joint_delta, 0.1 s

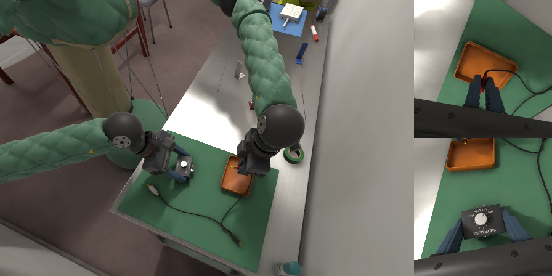R joints -9 61 -1 130 46 -63 23, 623 -424 20, 62 17 -77, 26 -97 0, 65. L joints 79 -13 -86 53 -93 90 -98, 785 -377 56, -17 -4 -98, 27 -96 0, 11. Torso joints 652. Camera 762 -654 585, -17 52 -84, 93 37 5

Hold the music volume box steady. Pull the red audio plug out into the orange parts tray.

R500500500500500500500490 L500500500500500500500489
